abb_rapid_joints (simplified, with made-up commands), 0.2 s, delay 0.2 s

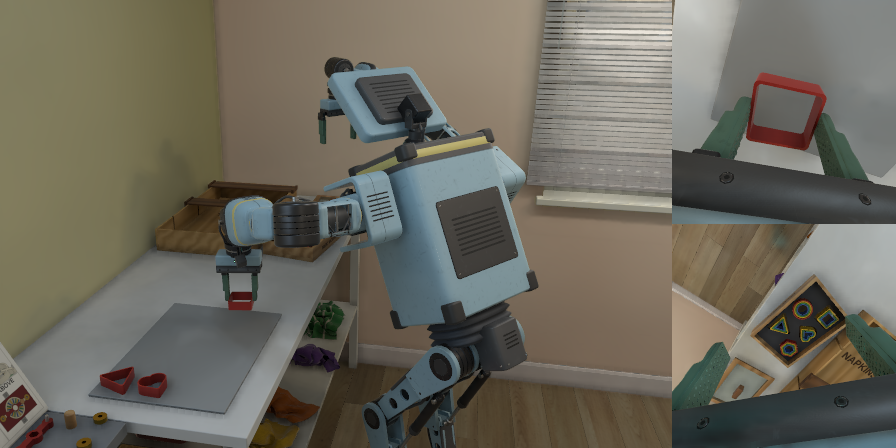R joints 146 3 -71 73 -67 116 -100, 431 20 411, 0 0 -100, 0 100 0, 110. L joints 92 126 -77 135 95 -75 -29, 210 514 100, -1 0 -100, 63 78 -1, 59. Torso joints 399. Base. Camera -1098 1235 841, 74 -58 -35, -62 -79 1
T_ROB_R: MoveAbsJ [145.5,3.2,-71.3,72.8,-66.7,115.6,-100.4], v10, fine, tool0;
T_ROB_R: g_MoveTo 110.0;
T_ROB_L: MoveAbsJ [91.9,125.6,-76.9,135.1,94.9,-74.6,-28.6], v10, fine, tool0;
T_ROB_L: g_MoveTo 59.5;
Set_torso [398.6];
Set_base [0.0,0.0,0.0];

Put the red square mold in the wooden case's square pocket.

T_ROB_R: MoveAbsJ [145.3,3.3,-71.4,73.0,-66.7,115.5,-100.4], v10, fine, tool0;
T_ROB_L: MoveAbsJ [90.9,105.8,-68.6,136.9,92.0,-82.4,-10.6], v400, fine, tool0;
T_ROB_L: g_MoveTo 53.9;
Set_torso [399.5];
